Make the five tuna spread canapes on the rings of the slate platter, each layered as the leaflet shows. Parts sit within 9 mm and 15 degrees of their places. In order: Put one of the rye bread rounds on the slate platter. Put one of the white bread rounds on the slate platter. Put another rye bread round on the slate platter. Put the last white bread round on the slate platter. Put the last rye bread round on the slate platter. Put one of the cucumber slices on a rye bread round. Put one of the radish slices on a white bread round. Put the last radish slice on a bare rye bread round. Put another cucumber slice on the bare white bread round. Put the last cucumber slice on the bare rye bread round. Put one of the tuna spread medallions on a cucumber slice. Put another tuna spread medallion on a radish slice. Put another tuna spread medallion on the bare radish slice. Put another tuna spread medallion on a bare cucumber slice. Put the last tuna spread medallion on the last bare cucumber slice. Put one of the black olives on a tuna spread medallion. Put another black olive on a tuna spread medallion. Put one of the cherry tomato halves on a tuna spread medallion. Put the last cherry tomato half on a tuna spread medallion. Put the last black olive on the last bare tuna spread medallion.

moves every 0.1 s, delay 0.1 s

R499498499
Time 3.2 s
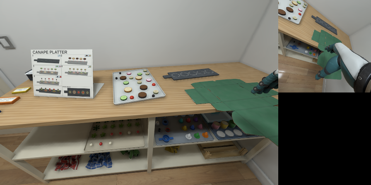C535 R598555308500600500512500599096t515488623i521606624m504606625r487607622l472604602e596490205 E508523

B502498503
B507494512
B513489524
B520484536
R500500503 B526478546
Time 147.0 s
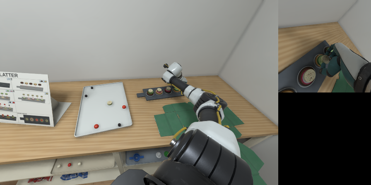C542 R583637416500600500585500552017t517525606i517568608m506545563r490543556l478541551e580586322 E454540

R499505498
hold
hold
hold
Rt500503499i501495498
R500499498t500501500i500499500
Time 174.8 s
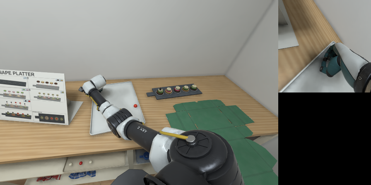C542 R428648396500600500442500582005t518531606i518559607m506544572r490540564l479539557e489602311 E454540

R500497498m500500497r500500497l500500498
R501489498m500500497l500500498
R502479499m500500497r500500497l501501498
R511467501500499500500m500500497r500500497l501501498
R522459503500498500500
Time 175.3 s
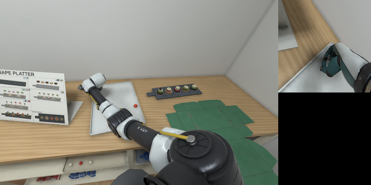C542 R429643395500600500442500582004t518532606i518560608m506544568r490540560l479540555e489602311 E454540

R535462506500496500500m500500497r500501497l500500498
R544469508500495500500
R550478510500494499500
R553484510500494500500m500501498r499501499l500501499
R554491510499494500500
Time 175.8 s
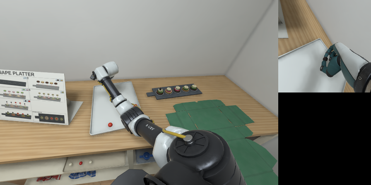C542 R450627400500600500436500577004t518532606i518560608m507544564r491541557l479540552e501606317 E454540

R554495510499494500500
R554497510500494500500i501493497r500501499l500501499
R555498510500494500500
R554498509500494500500
R554498510500494500500
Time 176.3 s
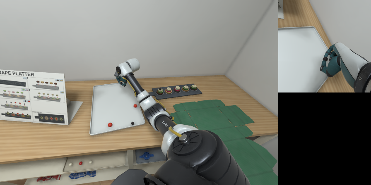C542 R481626407500600500427500568005t518532606i518559608m506545563r490542556l478542551e534606326 E454540

R553498510500494500500
R555498510500494500500
R554498509500495500500
R554497510500495500500
R554498510500494500500
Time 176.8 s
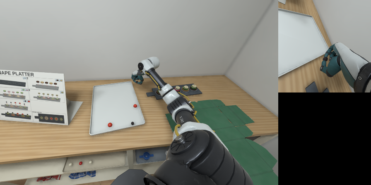C542 R506626413500600500421500561005t518532606i518559608m507545563r490542556l478542551e555598328 E454540

R554498510500494501500
R553498509500494501500
R548499508500495500500
R537502505500496500500
R524504502
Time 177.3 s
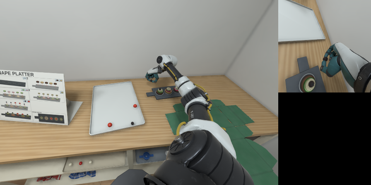C542 R534627419499600500415500552005t518532606i518559608m507545563r490542556l478542551e568584330 E454540

R511503500500499499500
hold
hold
hold
hold
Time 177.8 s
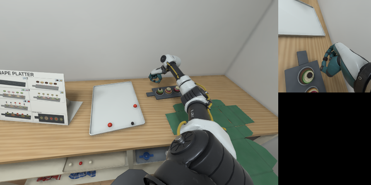C542 R537628420500600500414500551005t518532606i518559608m507545563r490542556l478542551e568584330 E454540

hold
hold
R500498497t500502499i502493496r500501500
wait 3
B498499500
B491495500
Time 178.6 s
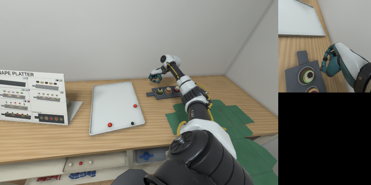C542 R537628420500600500414500551005t518532607i519559608m507545563r490543556l478542551e569584330 E454540

B482490501
B474485501
B468482501
B465480501
B466480501
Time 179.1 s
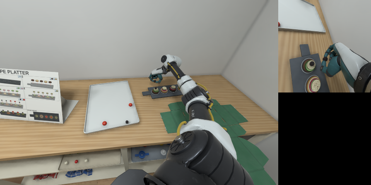C542 R538628420500600500414500551005t518532607i519559608m507545563r490543556l478542551e571584329 E454540

B469482501
B474485501
B482490501
B492495500
hold
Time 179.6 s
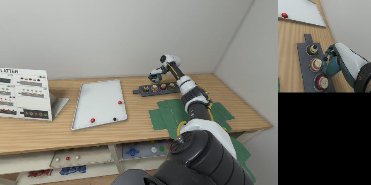C542 R536628420500600500414500551005t518532607i519559608m507545563r490543556l478542551e567584330 E454540

hold
hold
hold
hold
hold
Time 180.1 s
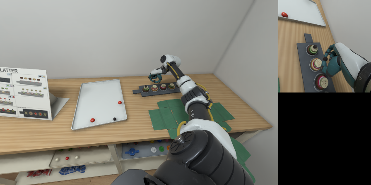C542 R537628420500600500414500551005t518532607i519559608m507545563r490543556l478542551e569584330 E454540

hold
hold
R501505496
R504512494
R503516495
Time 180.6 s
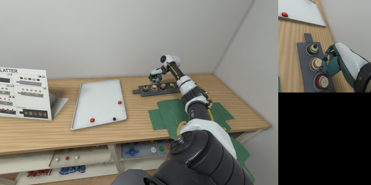C542 R537630419500600500414500551005t518532607i519559608m506545563r490543556l478542551e570584329 E454540

R501515497
R500512497
R500508497
hold
hold
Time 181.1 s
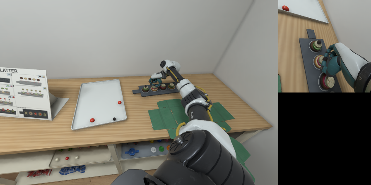C542 R538637418500600500414500551005t518532607i519559608m507545563r490543556l478542551e569587329 E454540

hold
R500498498t501501499i500496498
R500499498t499500500i500499500
Rt500498500i500502500
R500497498t499496500i500504500
